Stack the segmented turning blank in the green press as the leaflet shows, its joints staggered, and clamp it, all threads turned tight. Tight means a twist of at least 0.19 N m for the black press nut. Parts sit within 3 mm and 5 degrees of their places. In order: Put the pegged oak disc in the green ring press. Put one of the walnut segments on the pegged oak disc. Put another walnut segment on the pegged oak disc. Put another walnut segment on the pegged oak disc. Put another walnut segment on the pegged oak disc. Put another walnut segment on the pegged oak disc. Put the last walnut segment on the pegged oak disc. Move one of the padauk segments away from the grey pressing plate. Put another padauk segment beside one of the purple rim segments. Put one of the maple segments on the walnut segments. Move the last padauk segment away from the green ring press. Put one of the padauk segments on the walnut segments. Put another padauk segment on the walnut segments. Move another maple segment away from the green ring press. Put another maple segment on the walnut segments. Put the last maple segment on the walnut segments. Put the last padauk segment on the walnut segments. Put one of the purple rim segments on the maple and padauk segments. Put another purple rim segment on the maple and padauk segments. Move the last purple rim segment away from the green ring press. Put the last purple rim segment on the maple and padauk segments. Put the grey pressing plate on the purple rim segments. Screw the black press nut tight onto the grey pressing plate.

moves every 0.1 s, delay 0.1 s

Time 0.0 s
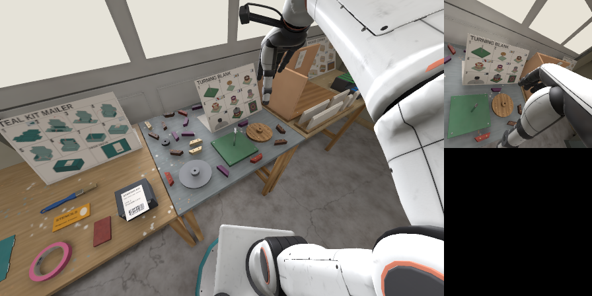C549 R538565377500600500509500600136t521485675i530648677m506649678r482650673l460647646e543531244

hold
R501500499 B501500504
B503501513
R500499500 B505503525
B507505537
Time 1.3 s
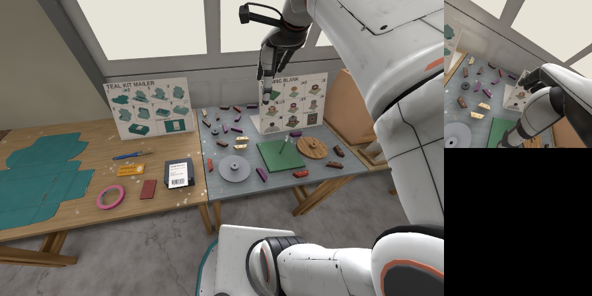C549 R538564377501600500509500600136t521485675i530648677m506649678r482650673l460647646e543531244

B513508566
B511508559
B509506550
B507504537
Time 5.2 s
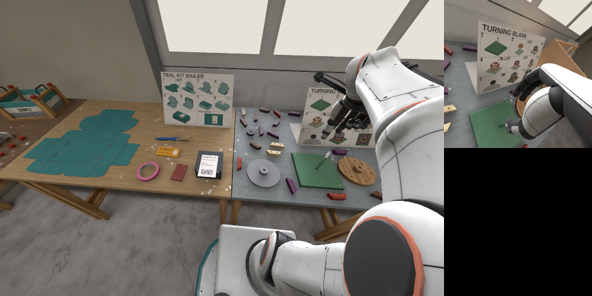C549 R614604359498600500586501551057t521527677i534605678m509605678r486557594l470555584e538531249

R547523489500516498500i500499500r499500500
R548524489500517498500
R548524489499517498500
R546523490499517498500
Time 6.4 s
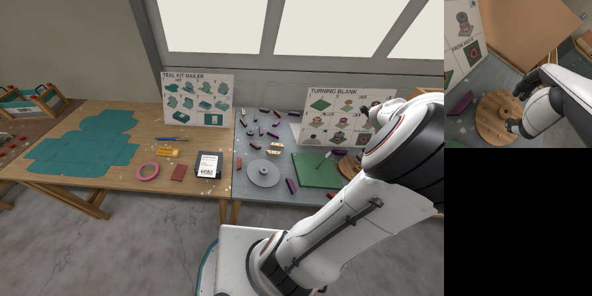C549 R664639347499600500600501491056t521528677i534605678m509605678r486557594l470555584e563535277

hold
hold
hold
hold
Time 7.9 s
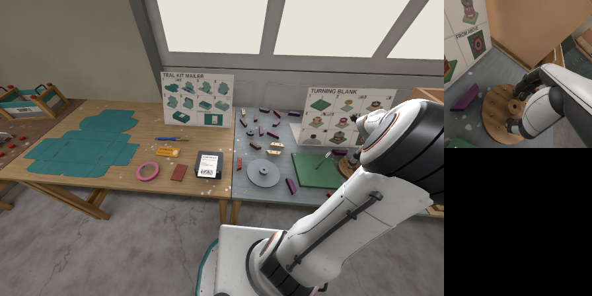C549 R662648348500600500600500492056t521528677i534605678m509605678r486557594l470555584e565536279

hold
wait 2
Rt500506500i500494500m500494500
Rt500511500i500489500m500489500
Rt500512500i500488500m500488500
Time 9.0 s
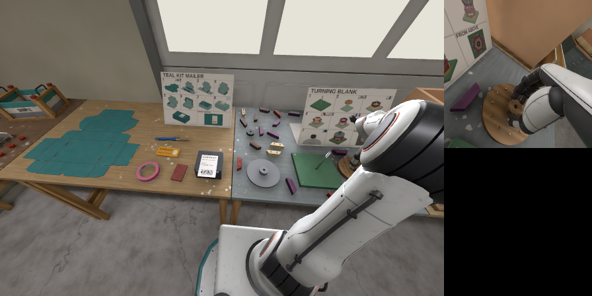C549 R662648348500600500600500492032t522539677i534593678m509593678r486557593l470555584e565536279

R498492499t502524492i498487496m500488495r500500496l501501496
R497479499t502525492i498486496m499487495r500500496l501501496
R494465498r500501496
R489458496t502524493r500501496l501501497
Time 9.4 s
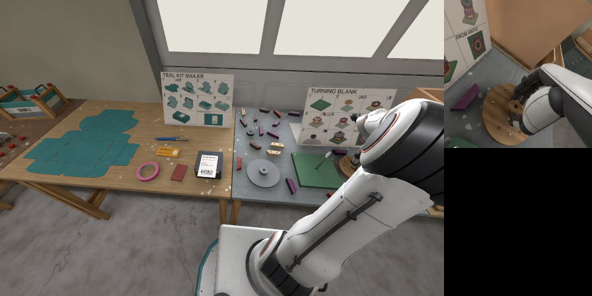C549 R662643348500600500600500492029t522541676i534592678m509592678r486557588l470557579e562535276

R483456494500500501500r500501496l500501497
R477459492
R473462491t502525493i498487497r500501496l500501497
R469466489
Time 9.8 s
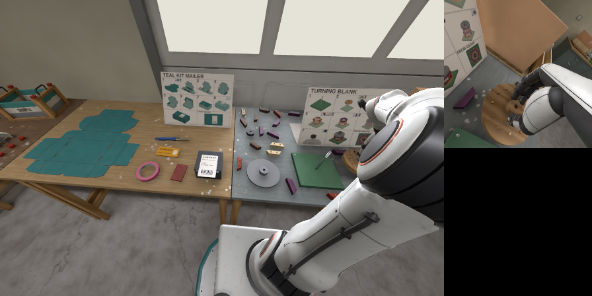C549 R654625345500600500600500492029t521541676i534591678m508592677r486558583l469558575e552531267

R467468488
R465470488t502524493m500488496r499502498l500501499
R469475489
R476481491499501501500t502522494i498488497m500489496r499502499
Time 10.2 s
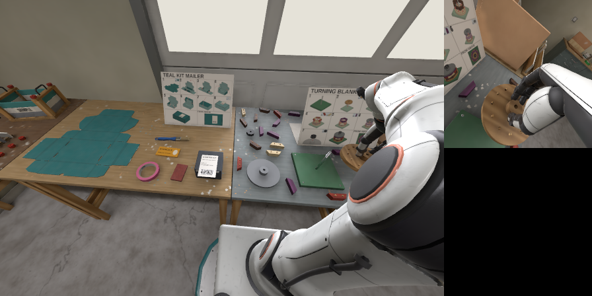C549 R640612341501600501600499492029t521541676i534591678m508592678r486560580l469560573e542530256

R485488495t502521494i499489497
R493495498t502520494m500490496
Rt502520495
Rt502519495i498490497
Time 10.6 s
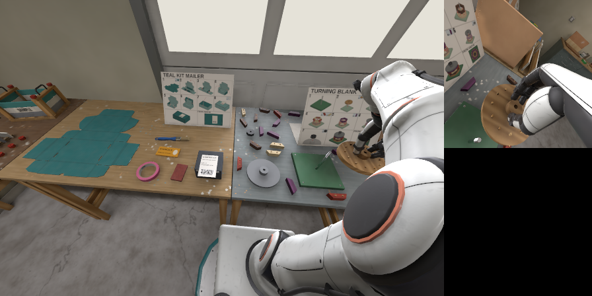C549 R635608339501600500600499491029t521540676i534591678m509592678r485560580l469560573e541530253

Rm500491497
R493499503t502518495i498491497
R480500510501500500500
R471501515
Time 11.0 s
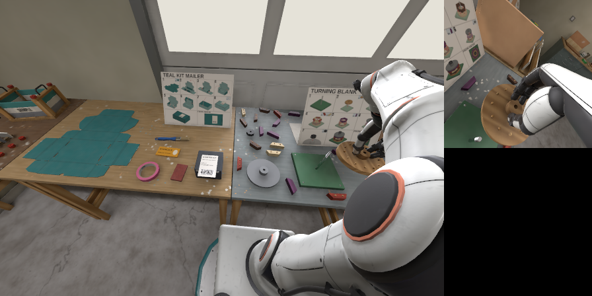C549 R633608340500600500600500491030t521540676i534591678m509592678r485561580l469560573e540530253

R469501516
R469501516501500500500t502520495i498490497m499490496
R469501515
R476502512
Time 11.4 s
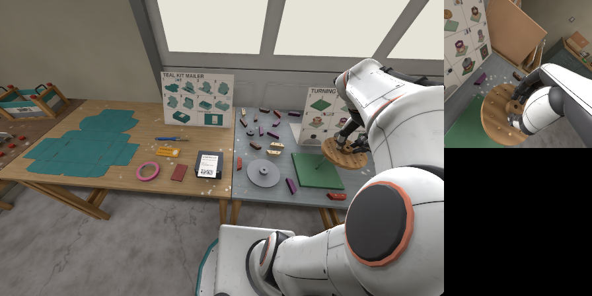C549 R619609347502600501600499490030t521540676i533591678m509592678r485561580l469560573e540530251

R489505506
R498506501
R500505499
R500504499
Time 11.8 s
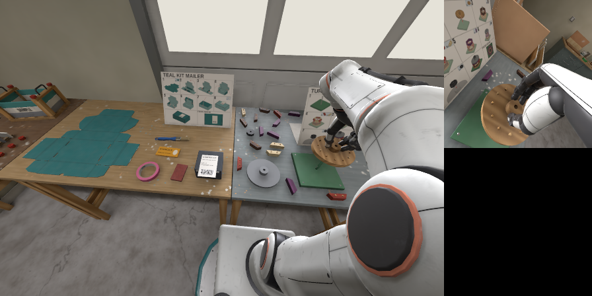C549 R615611349501600501600499490030t521540676i533591678m508592678r485561580l469560573e541530252

R500505499
R500504499
hold
hold
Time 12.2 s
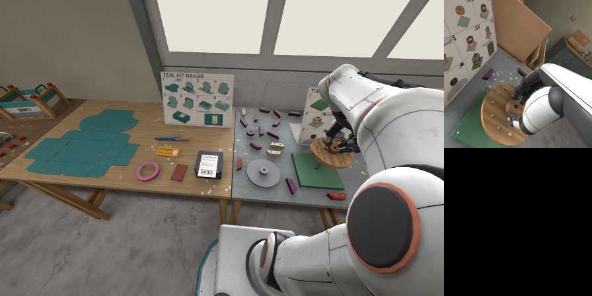C549 R615614349501600502600500490030t521540676i533591678m508592678r485561580l469560573e541530252

hold
R500508500
R500517500
R500519500
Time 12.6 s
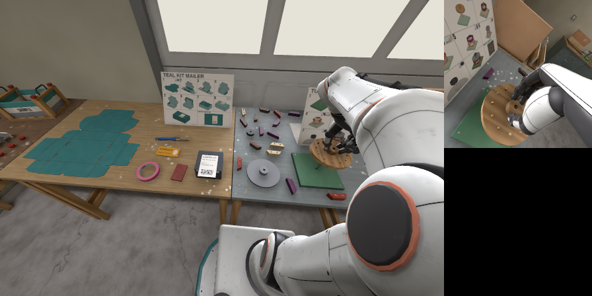C549 R615618349500600501600500490030t521540676i533591678m508592678r485561580l469560573e541530253

R500513500
R500507499
hold
hold
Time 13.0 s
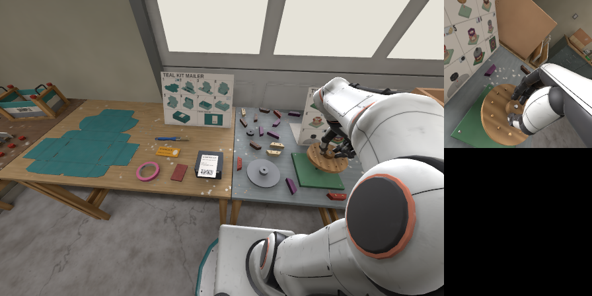C549 R615622349501600502600500491030t521540676i533591678m508592678r485561580l469560573e542530254

hold
R500509500
R500519500500499501500
R500526500499498501500
R501527500
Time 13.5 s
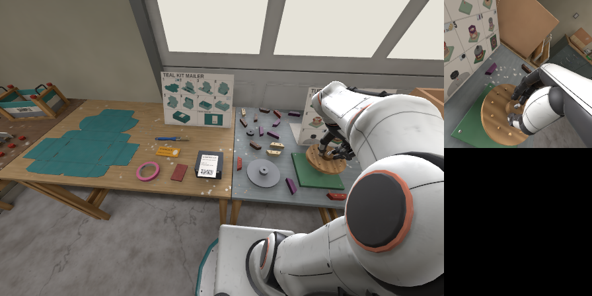C549 R615627349500600501600501492030t521540676i533591678m508592678r485561580l469560573e543530256

R500528500
R500526499
R500520499
R500513499
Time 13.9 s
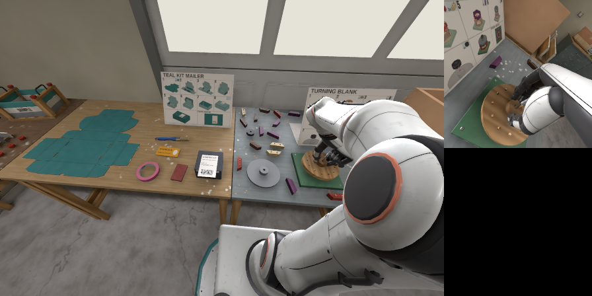C549 R615640349499600500600501492030t521540676i533591678m508592678r485561580l469560573e545530261

R500506499
hold
hold
hold
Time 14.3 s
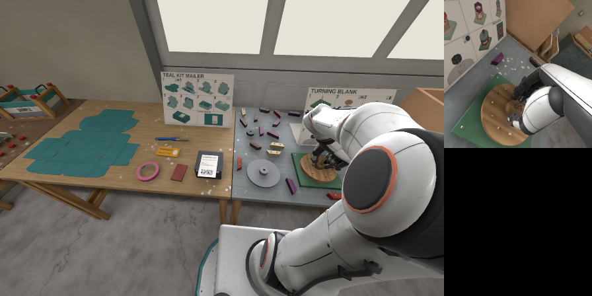C549 R615642349500600501600501492030t521540676i533591678m508591678r485561580l469560573e545530261

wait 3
R501499499
hold
hold
R501501499
R502503499
R501505499500500501500
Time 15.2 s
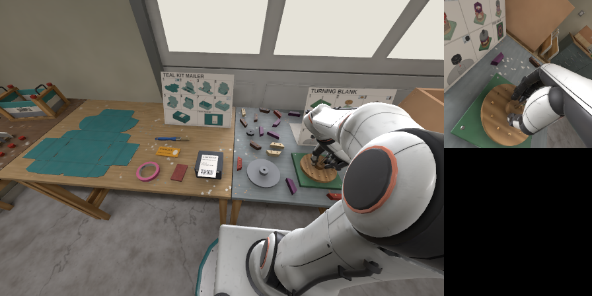C549 R615643349499600501600501492030t522540677i533591678m508591678r485561580l469560573e545530262

R501504499
R501502499
R501502499
hold
hold
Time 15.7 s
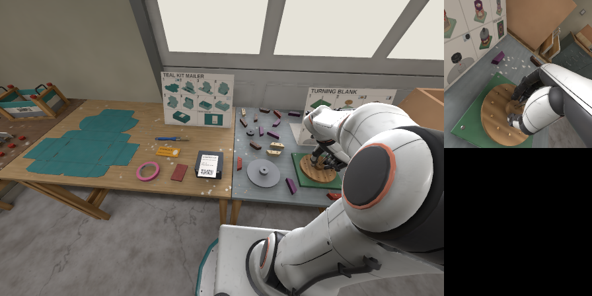C549 R615644350499600501600501492030t522539677i533590678m508590677r485561580l469560573e546530262

R501501499t500511498i500495499m500496499
R501499499t500501500i500500501m500499500
R501498499t500499500i500501500m500501500
R501496499t500499500i499502500m500502500
R500489499t500499499i500502499m500503499
R500481500t500499500i500503500m500503500
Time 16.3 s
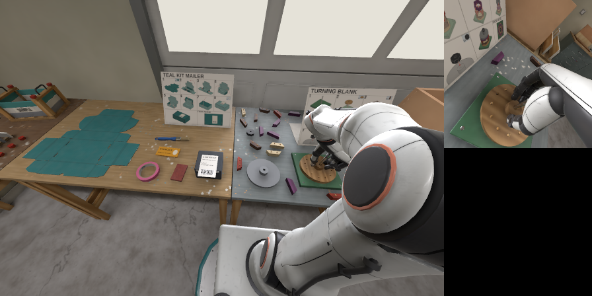C549 R615642349499600501600501492035t522536677i533592678m508592678r485561580l469560573e545530261

R499472500t500498500i500503500m500503500r500499502l500499502
R499464499t500499500i500503500m500503500r500498506l500500504
R500456499m500502500r500499505l500498505
R499453500r500498509l502497508
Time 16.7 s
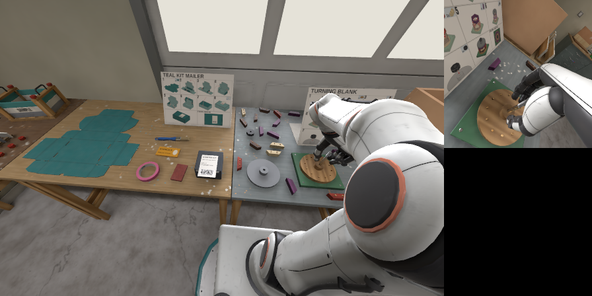C549 R615629349499600501600501492039t522535677i533596678m508596677r485559584l468559576e542530255

R494458503499498501500t500501500m501501501l502497505
R487468507499496501500r500499506l501498504
R478485513498492501500i500501500l500500502
R471501517497490500500r500500502l500500502
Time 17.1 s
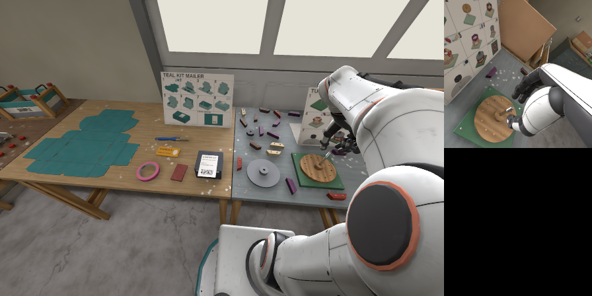C549 R611613351499600501600501496040t522536677i533596678m509598678r486557592l470556583e541530252

R467511520497488500500
R467514520497488501500
R463516522497487501500l501500501
R457519525497485501500
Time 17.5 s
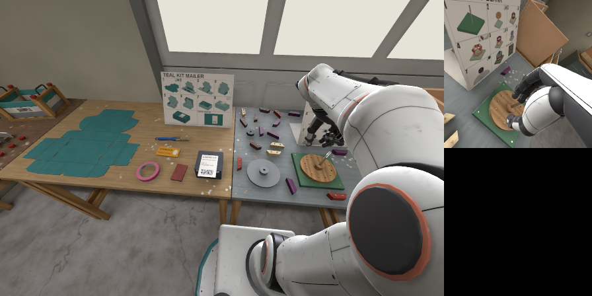C549 R597617360500600495599501514040t522536677i533597678m509598678r486557593l469556584e543530255

R454520526497484501500
R455520526496484500500
R454519526497483500500
R453520527497484500500
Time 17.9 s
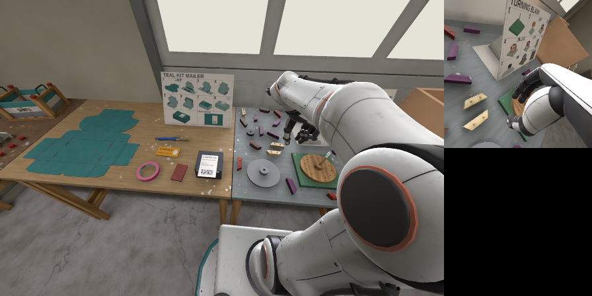C549 R578626371503599489593501537040t522536677i533597678m509598678r486557594l470556585e543530263

R454519526497484500500
R454520526497484500500
R453520526497484500500
R456520525498484500500
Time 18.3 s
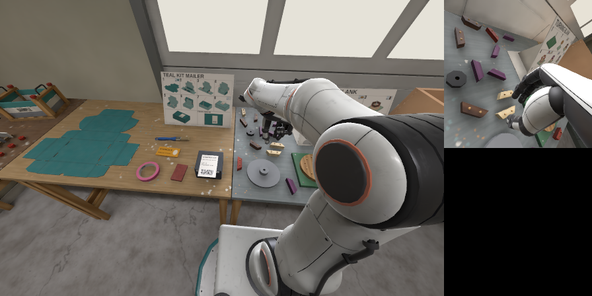C549 R558634382508598484582502558040t522536677i533597678m509598678r486557594l470556585e540532274

R465520519499487500500
R478517512499492501500
R490510506
R498503501501499501500
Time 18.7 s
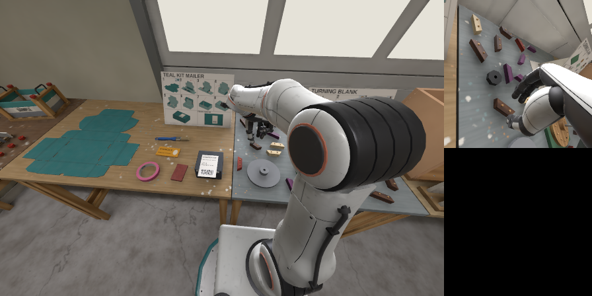C549 R545642389512598482571504570040t522536677i533597678m509598678r486557594l470556585e537534282

hold
R501499499
R501501500t500503500i500498500m500496500
R502507500t500503499i501500500m500498499
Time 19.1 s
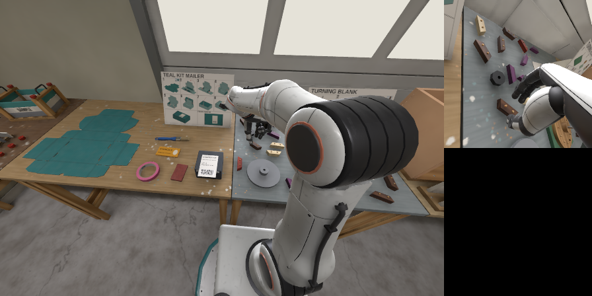C549 R544642390512598483571504570040t522536677i533597678m509597678r486557594l470556585e537534281

R502514500t500511498i500496499m499495498r500500498l500500498
R502518500t499501500i500497500m500499500r500500501l500499500
R501518499t500504499m500497500r500500499l500500499
R501515499t500496501i500501501m500501501r500500501l500500501
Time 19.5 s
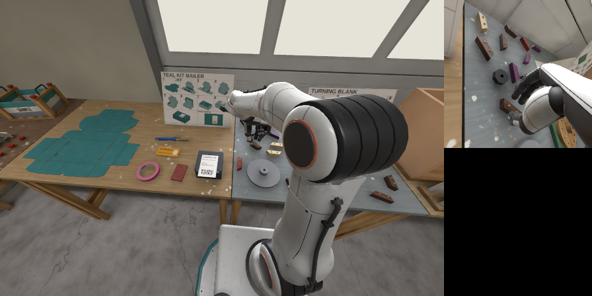C549 R545649390512598483571504570030t522542676i534594677m509593677r486557593l470555584e537535285

R501510499t500497501i500500501
R501505499
Ri500499500
R500500499
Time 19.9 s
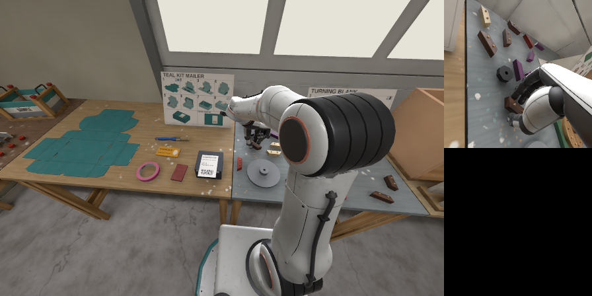C549 R545653390512598483571504570033t521539677i533594678m509594678r486557594l469555585e537535286

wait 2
R500501499
R500502499i500500499
hold
Ri501500500
hold
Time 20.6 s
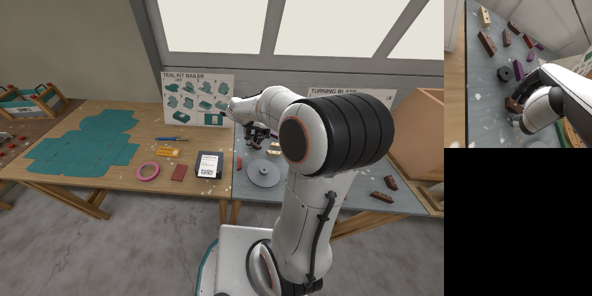C549 R545653390512598483571503570033t521539677i534593678m509594678r486557594l469555585e536536286

hold
Rt500506500i500497500m500494500
Ri500491500m500490500
R500501499t500505500i500490500m500495500
Rt500505500i500495500m500495500
Rt500501500i500501500m500499500
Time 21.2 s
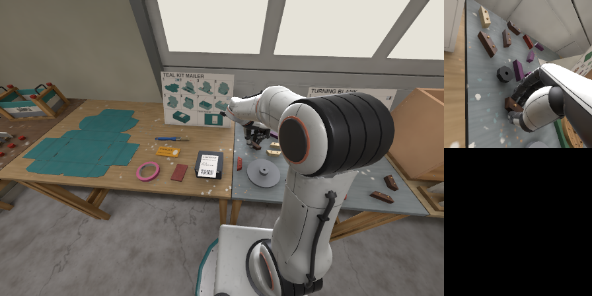C549 R545653390512598483571503570020t521545677i534586678m509586678r486557594l469555585e536536286

Rt501507498i499499499m500497499r500500498l501500499
Rt501512496i499495498m500495497r500500496l501501496
Rt501515495i499493498m500493497r500500496
R503493498500499500500t501513496r500500496l501501496
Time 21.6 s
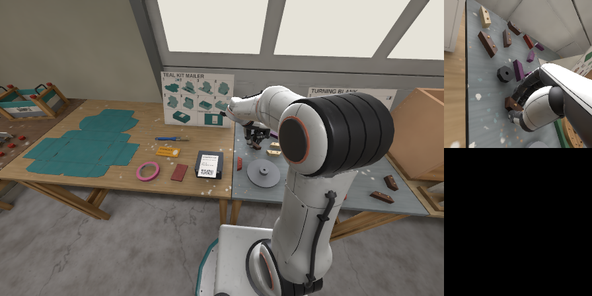C549 R545653390512598483571503570017t522547676i534586678m509585678r486557590l470556581e536536286

R507480496500498500500t501513496i499493498m499492497r500500496l501501497
R516470493500495500500r500501496l501501497
R529469488500492500500t500508498i499495499m500494498r500501496l500501497
R539476484501489500500t500509498r500501496l500501497
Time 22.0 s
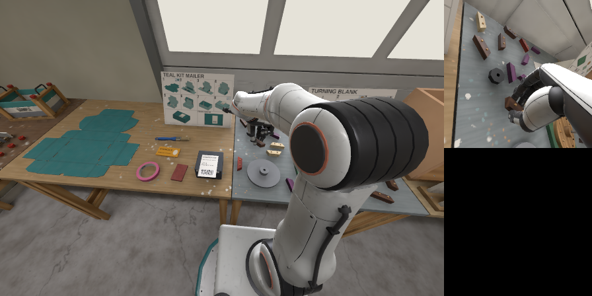C549 R552643387513598484566503575017t522547676i534586678m509585678r486558585l470558577e540533276

R545484483501487500500t501511497i499494498r500501496l500501497
R546491482501487500500t501513496i499494498m499493497r500501496l500501497
R546495482501487499500t501514496i499494498l500501497
R547496481501487499500r499502498
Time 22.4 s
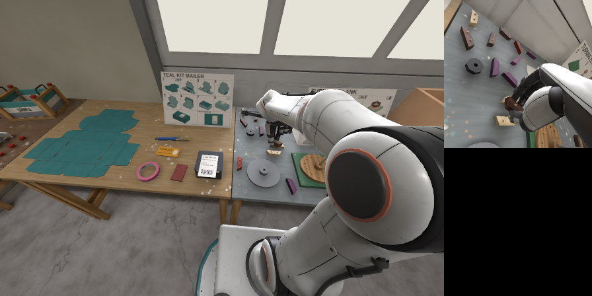C549 R571638380516598488549502587017t522547676i533585678m509585678r486558581l469559573e543530262

R547496481501487499500
R544496482501487499500
R538497485501489499500
R533497487501491499500
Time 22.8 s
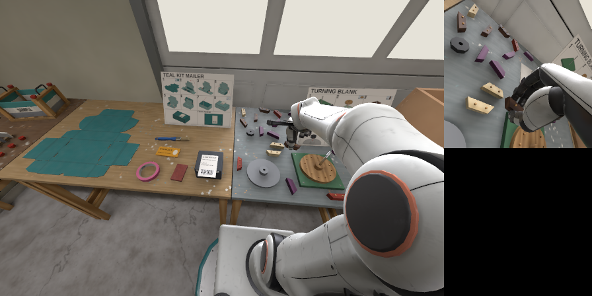C549 R590637374518598493532501595017t522547676i533585678m509585678r486560580l469559572e543530255

R530498488501492499500
R528498489501492499500
R526499490500492499500
R525499490500492499500
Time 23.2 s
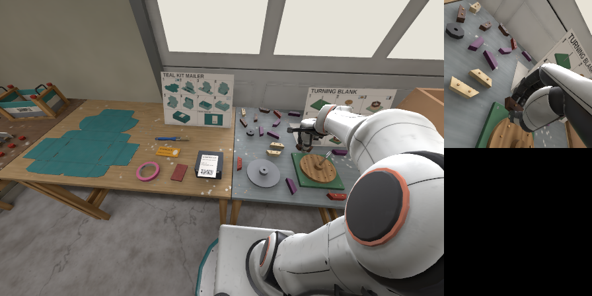C549 R603636369520598496520500598017t522547676i533585678m509585678r486560580l469559572e542530255

R526500490500493500500
R524502491501493500500
R519504493501494500500
R512504495
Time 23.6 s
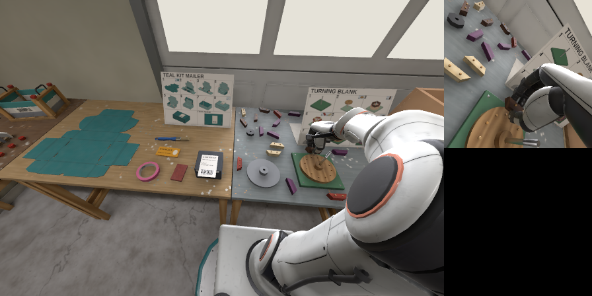C549 R613637365520598499510499599017t522547676i533585678m509585678r486560580l469559572e544530258

hold
Rt500511497i499495498m500494497r500502499
Rt500509498i499496499m500495498
R500499499500499499500
